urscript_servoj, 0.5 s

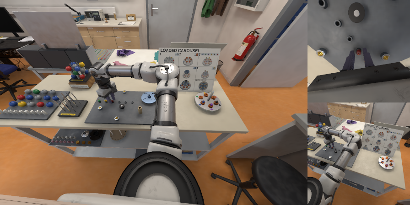R joints 9 101 -98 91 -79 82 8, 691 325 38, 0 0 -100, -95 31 0, 26. Torso joints 616. Base. Camera 248 6 545, 66 5 -75, 8 -100 0
servoj([0.1573, 1.7703, -1.7076, 1.5809, -1.3715, 1.4342, 0.1419])
rq_move(196)
set_torso([0.616])
set_base([0.000, 0.000, 0.0000])

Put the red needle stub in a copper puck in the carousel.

servoj([0.1573, 1.7693, -1.7088, 1.5818, -1.3732, 1.4325, 0.1430])
rq_move(255)
set_base([0.000, 0.000, -0.0002])
